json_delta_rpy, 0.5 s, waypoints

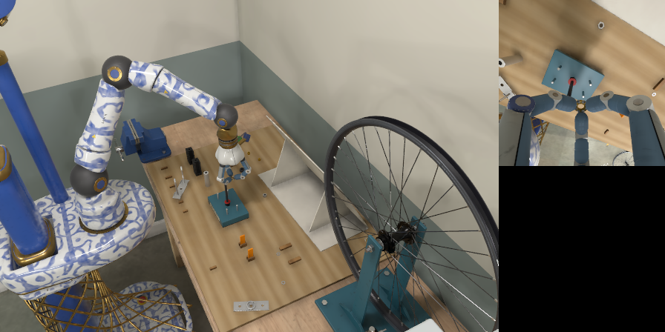R 482 -110 166, 1 -1 -100, -3 -100 1, 15, tips 0 -17 132, 13 7 132, -13 7 132. Base. Camera 127 -1099 1140, 29 69 -66, 90 -42 -4

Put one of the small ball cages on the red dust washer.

{"arm": {"position": {"x": -28.9, "y": 12.2, "z": 10.5}, "rotation": {"roll": 0.0, "pitch": 0.7, "yaw": 1.8}, "grip": 0.00, "thumb": {"thumb_x": 0.0, "thumb_y": 1.3, "thumb_z": -0.6}, "index": {"index_x": -3.3, "index_y": -1.9, "index_z": -1.3}, "middle": {"middle_x": 3.0, "middle_y": -1.9, "middle_z": -2.1}}}
